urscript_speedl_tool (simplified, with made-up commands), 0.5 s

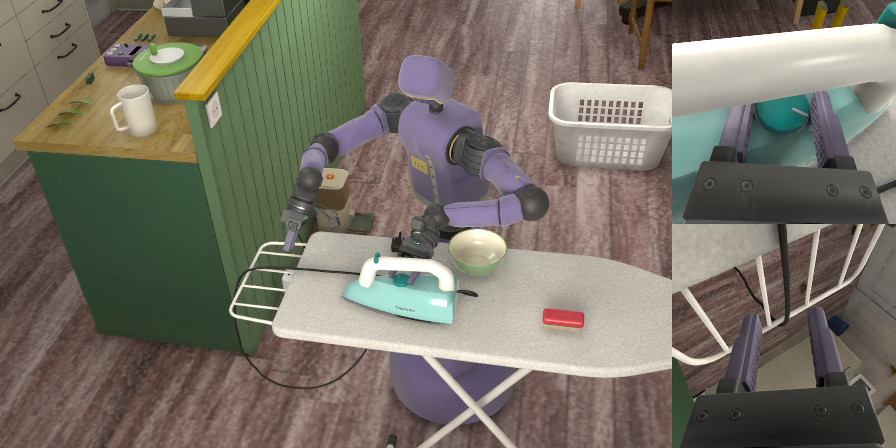R -236 1263 1549, -37 80 -46, -11 -53 -84, 34. L 41 1226 1361, -53 34 -78, -83 0 56, 40. Camera 2194, -6 61 79, 100 9 0

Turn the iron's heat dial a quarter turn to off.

right: speedl(in_tool([0.000, 0.000, 0.000, 0.00, 0.00, 0.00]), a=5)
right: rq_move(127)
left: speedl(in_tool([0.001, 0.002, 0.001, 0.67, -0.01, -0.25]), a=5)
left: rq_move(133)
